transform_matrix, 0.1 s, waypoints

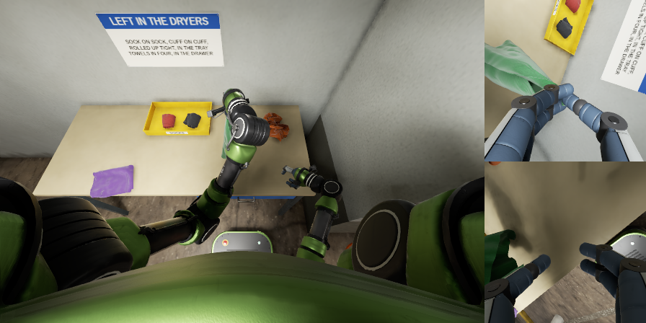R 417 -220 981, 35 33 -88, -64 -60 -48, 36, tips 0 -27 145, 12 26 147, -12 26 147. L 554 50 1312, 64 24 -73, 69 25 68, 0, tips 0 4 145, 12 1 146, -12 -5 148. Base. Head 0 63. Camera 95 -1 1784, 45 0 -89, 0 -100 0
right matrix: 0.682 -0.642 0.351 0.417 -0.732 -0.598 0.328 -0.220 -0.001 -0.480 -0.877 0.981; gripper: 0.036; thumb: 0.000 -0.027 0.145; index: 0.012 0.026 0.147; middle: -0.012 0.026 0.147
left matrix: -0.347 0.688 0.637 0.554 0.938 0.251 0.238 0.050 0.004 0.680 -0.733 1.312; gripper: 0.000; thumb: 0.000 0.004 0.145; index: 0.012 0.001 0.146; middle: -0.012 -0.005 0.148
base: 0.000 0.000 0.000
head: 0.000 1.100

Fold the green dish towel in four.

right matrix: 0.682 -0.642 0.350 0.417 -0.732 -0.598 0.328 -0.220 -0.001 -0.480 -0.877 0.980; gripper: 0.035; index: 0.012 0.026 0.146
left matrix: -0.353 0.686 0.636 0.556 0.935 0.259 0.241 0.052 0.001 0.680 -0.733 1.312; thumb: 0.000 -0.019 0.132; index: 0.012 0.017 0.137; middle: -0.012 0.018 0.136
base: 0.001 0.000 0.000
head: 0.001 1.099
